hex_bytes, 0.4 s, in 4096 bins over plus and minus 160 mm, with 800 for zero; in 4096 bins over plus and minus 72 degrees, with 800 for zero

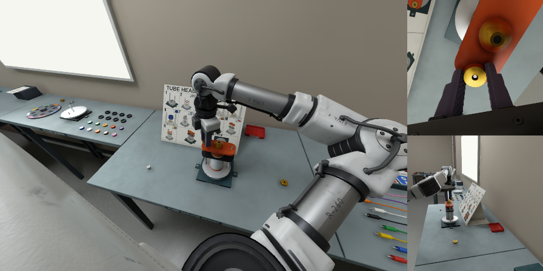R 9 361 363, 0 100 0, 40 0 -92, 26. Base. Camera 543, 0 68 74, 100 0 0

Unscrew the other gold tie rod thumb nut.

8008018008088082E2FFF800800800
